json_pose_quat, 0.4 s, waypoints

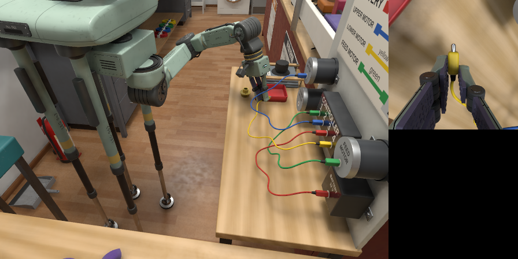R 612 168 83, 36 -9 -93, 75 -56 35, 12. Base. Camera 658 -647 598, -29 70 -65, 94 35 -4
{"arm": {"position": [0.612, 0.168, 0.083], "rotation": [0.127, 0.872, 0.451, 0.142], "gripper": 0.012}, "base": [0.000, 0.000, 0.000]}

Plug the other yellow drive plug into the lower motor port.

{"arm": {"position": [0.656, 0.161, 0.093], "rotation": [0.223, 0.927, 0.269, 0.135], "gripper": 0.000}}
